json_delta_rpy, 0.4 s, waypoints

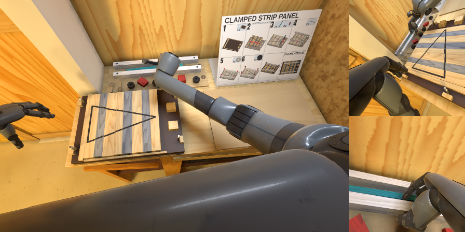R 694 -57 38, 16 30 -94, 92 -39 3, 18, tips 17 22 123, 26 70 125, 6 44 75, -13 40 67. L 400 378 189, 1 0 -100, -78 62 -1, 96, tips 17 13 122, 29 -106 123, 6 -107 125, -18 -107 121. Base. Head -12 63. Camera 112 -13 676, 44 -9 -89, -21 -98 0

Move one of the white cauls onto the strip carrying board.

{"right": {"position": {"x": -0.5, "y": 0.0, "z": -1.5}, "rotation": {"roll": 0.0, "pitch": 0.1, "yaw": 0.0}, "grip": 0.11, "thumb": {"thumb_x": 0.0, "thumb_y": 5.6, "thumb_z": 0.0}, "index": {"index_x": -0.2, "index_y": -6.0, "index_z": 0.1}, "middle": {"middle_x": 0.0, "middle_y": -0.6, "middle_z": -0.4}, "ring": {"ring_x": 0.0, "ring_y": -0.6, "ring_z": -0.4}}, "left": {"position": {"x": 0.0, "y": 0.0, "z": -0.3}}, "head": {"pan": -0.1, "tilt": -0.2}}
